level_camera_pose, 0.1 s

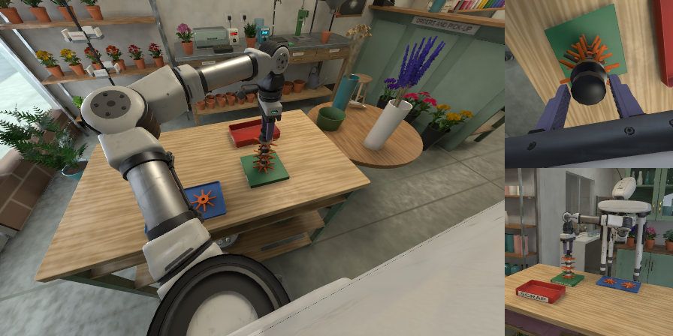R 51 357 490, -1 100 0, -20 0 98, 52. Base. Camera 560, 0 75 66, 100 0 0
R513589372499600500480500598052 B500500500

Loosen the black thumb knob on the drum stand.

R513589372499600500500500600052
